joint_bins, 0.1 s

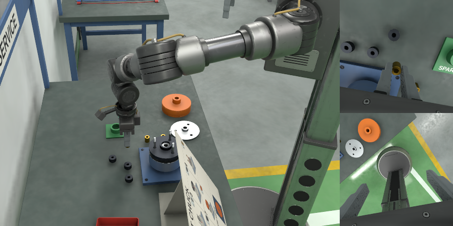R joints 115 14 -72 143 -83 34 -135, 301 -101 410, 0 0 -100, 0 -100 0, 110. L joints 86 40 -119 87 -58 -2 -17, 529 352 76, 0 0 -100, 42 -91 0, 17. Torso joints 895. Base. Camera 130 1256 957, 21 -76 -61, -96 -29 3

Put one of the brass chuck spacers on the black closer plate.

129 128 128 127 128 129 127 255 138 135 129 144 120 128 136 0 126 128 128 128
